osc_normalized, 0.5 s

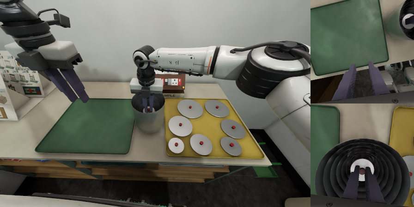R 489 75 109, 0 0 -100, 0 -100 0, 14. L 380 290 268, 0 0 -100, 0 -100 0, 32. Base. Head 6 46. Camera 150 8 506, 69 7 -72, 10 -100 0

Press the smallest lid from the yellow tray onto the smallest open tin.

[0.002, -0.005, -0.138, 0.000, 0.000, 0.000, 1.00, 0.000, 0.000, 0.000, 0.000, 0.000, 0.000, 0.51, 0.000, 0.000, 0.000, 0.000, 0.000]
